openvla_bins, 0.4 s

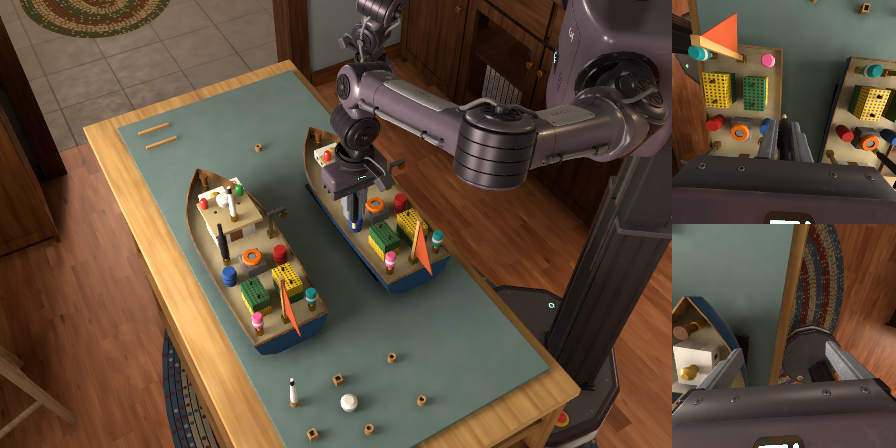R 77 -262 1573, 1 67 75, 72 -53 46, 110. L 34 -26 1273, 1 67 75, -87 38 -32, 15. Base. Camera 1135, -1 -66 -75

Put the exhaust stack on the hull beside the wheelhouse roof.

128 128 129 128 128 128 255 124 70 159 128 128 128 19 128 128 128
